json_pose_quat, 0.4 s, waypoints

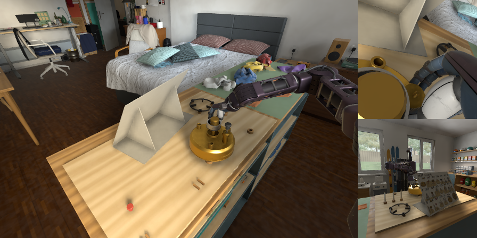R 422 -435 118, 14 10 -99, 62 -79 0, 29, tips 13 18 105, 20 60 105, 5 60 105, -8 34 48, -18 34 43. Base. Camera 418 204 573, 20 -79 -58, -97 -24 -1
{"arm": {"position": [0.422, -0.435, 0.118], "rotation": [0.027, -0.942, -0.324, -0.081], "gripper": 0.029, "thumb": [0.013, 0.018, 0.105], "index": [0.020, 0.060, 0.105], "middle": [0.005, 0.060, 0.105], "ring": [-0.008, 0.034, 0.048], "little": [-0.018, 0.034, 0.043]}, "base": [0.000, 0.000, 0.000]}

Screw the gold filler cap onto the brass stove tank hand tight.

{"arm": {"position": [0.422, -0.436, 0.118], "rotation": [0.027, -0.942, -0.325, -0.082], "gripper": 0.039, "thumb": [0.013, 0.013, 0.105], "index": [0.020, 0.065, 0.105], "middle": [0.005, 0.065, 0.105]}}
